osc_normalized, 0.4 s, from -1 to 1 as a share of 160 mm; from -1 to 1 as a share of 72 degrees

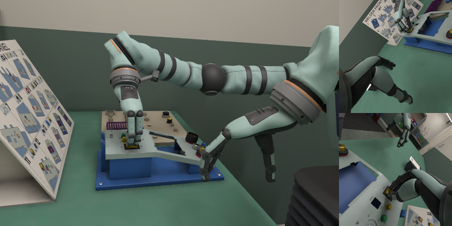R 659 -49 78, 1 1 -100, -13 99 1, 4, tips 12 30 105, 19 46 104, 5 46 105. L 502 134 103, 0 -1 -100, -99 15 0, 81, tips 13 10 103, 17 -88 105, 3 -88 105. Base. Camera 661 447 294, -15 -94 -29, -99 13 7

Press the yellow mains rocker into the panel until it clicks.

[0.005, -0.004, 0.064, 0.000, 0.000, 0.000, 0.82, 0.000, 0.000, 0.000, 0.005, 0.014, 0.003, 0.004, 0.008, 0.002, 0.005, -0.001, -0.003, 0.000, 0.000, 0.000, -1.00, 0.000, 0.000, 0.000, 0.000, 0.000, 0.000, 0.000, 0.000, 0.000, 0.000, 0.000, 0.000]
